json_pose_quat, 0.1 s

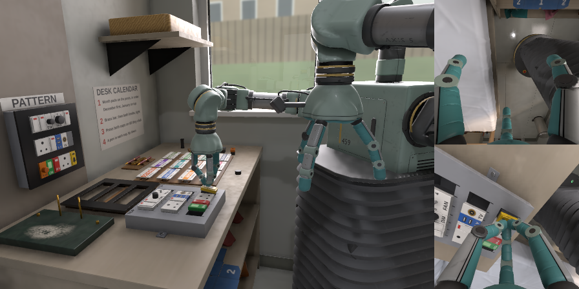R 499 -149 86, 0 0 -100, -86 51 0, 0, tips 0 -6 148, 6 4 148, -8 4 147. L 360 221 228, 0 0 -100, 0 -100 0, 142, tips 0 82 147, 71 -41 147, -71 -41 147. Base. Camera 666 627 398, -24 -94 -24, -97 26 -3
{"right": {"position": [0.499, -0.149, 0.086], "rotation": [0.001, -0.496, 0.869, -0.002], "gripper": 0.000, "thumb": [0.000, -0.006, 0.148], "index": [0.006, 0.004, 0.148], "middle": [-0.008, 0.004, 0.147]}, "left": {"position": [0.360, 0.221, 0.228], "rotation": [0.000, -1.000, -0.001, 0.001], "gripper": 0.142, "thumb": [0.000, 0.082, 0.147], "index": [0.071, -0.041, 0.147], "middle": [-0.071, -0.041, 0.147]}, "base": [0.000, 0.000, 0.000]}

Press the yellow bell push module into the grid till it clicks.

{"right": {"position": [0.499, -0.149, 0.078], "thumb": [0.000, -0.001, 0.145], "index": [-0.001, -0.001, 0.144], "middle": [-0.003, 0.001, 0.144]}}
